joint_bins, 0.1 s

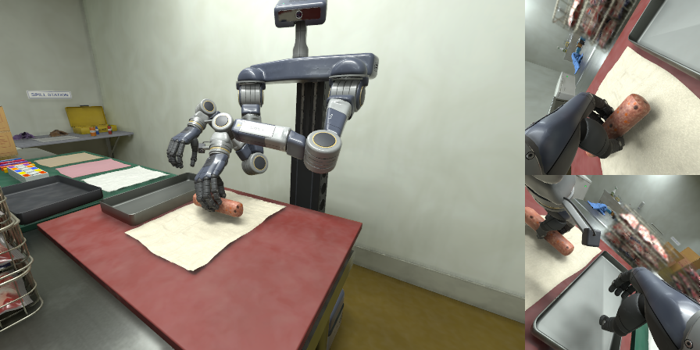R joints -35 24 58 128 6 -101 -34, 441 -233 984, 18 3 -98, 97 16 18, 46, tips 15 16 124, 21 77 125, 4 78 125, -12 78 122, -27 80 109. L joints 2 62 -74 80 18 -101 59, 532 9 923, -1 33 -94, -100 -3 0, 33, tips 16 -22 125, 21 -69 125, 5 -70 125, -12 -70 121, -27 -67 109. Torso joints 594. Base. Camera 950 473 1206, -77 -56 -31, -58 81 0

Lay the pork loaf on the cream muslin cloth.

128 128 128 128 128 128 128 123 128 128 128 128 128 128 128 128 128 128 128 128 128 128 128 129 128 123 127 130 131 131 48 128 128 128 128 128 128 128 128 128 128 128 128 128 128 128 128 128 128 128
